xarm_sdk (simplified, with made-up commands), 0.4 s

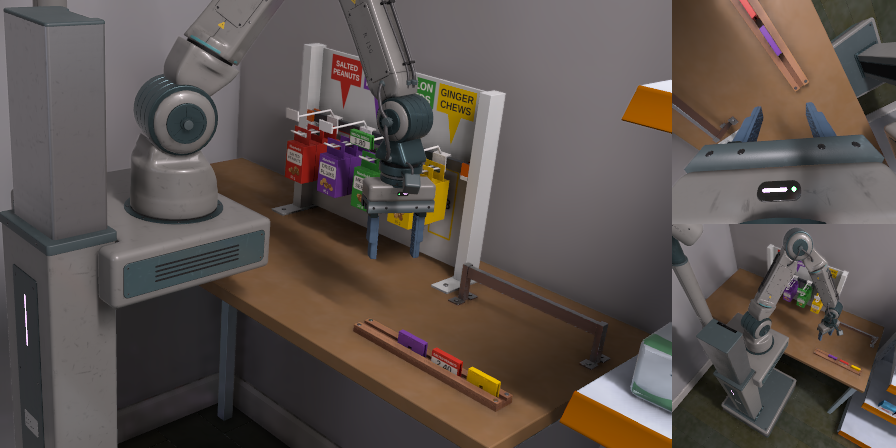R 296 -294 147, 1 -3 -100, -86 51 -2, 62. Base. Camera -724 -1176 707, 66 66 -36, 73 -68 8
arm.set_servo_cartesian([296.1, -294.1, 146.7, -178.7, -0.9, -121.0])
arm.set_gripper_position(478)
base.move(0.0, 0.0, 0.0)

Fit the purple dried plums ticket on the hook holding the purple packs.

arm.set_servo_cartesian([273.2, -352.1, 114.0, -179.9, -0.3, -151.8])
